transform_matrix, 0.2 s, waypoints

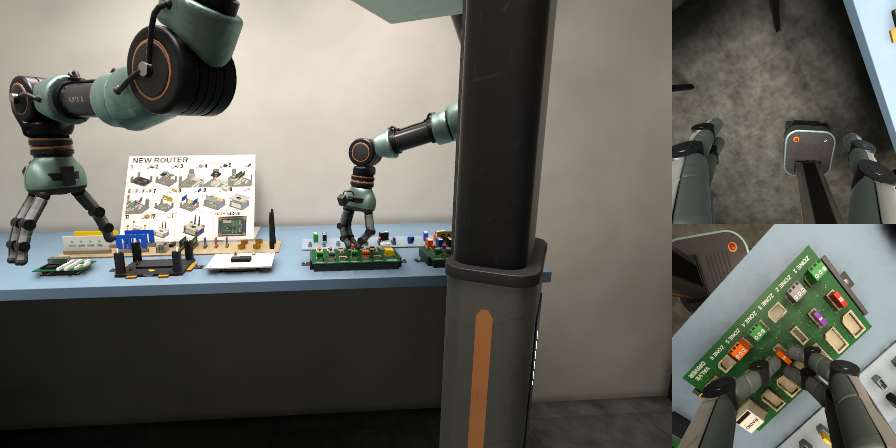R 282 -326 54, 10 7 -99, 98 -15 9, 3, tips 0 -12 145, 12 11 147, -12 6 145. L 545 238 155, 0 0 -100, 0 -100 0, 126, tips 0 75 145, 12 -74 147, -12 -74 147. Base. Camera -186 606 334, 48 -85 -21, -87 -49 -1
right matrix: 0.147 0.984 0.105 0.282 0.986 -0.155 0.068 -0.326 0.083 0.093 -0.992 0.054; gripper: 0.003; thumb: 0.000 -0.012 0.145; index: 0.012 0.011 0.147; middle: -0.012 0.006 0.145
left matrix: 1.000 0.000 -0.002 0.545 0.000 -1.000 0.002 0.238 -0.002 -0.002 -1.000 0.155; gripper: 0.126; thumb: 0.000 0.075 0.145; index: 0.012 -0.074 0.147; middle: -0.012 -0.074 0.147
base: 0.000 0.000 0.000

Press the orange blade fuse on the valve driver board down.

right gripper: 0.006; index: 0.012 0.012 0.147; middle: -0.012 0.010 0.146
left matrix: 1.000 0.000 -0.003 0.545 0.000 -1.000 0.001 0.238 -0.003 -0.001 -1.000 0.155
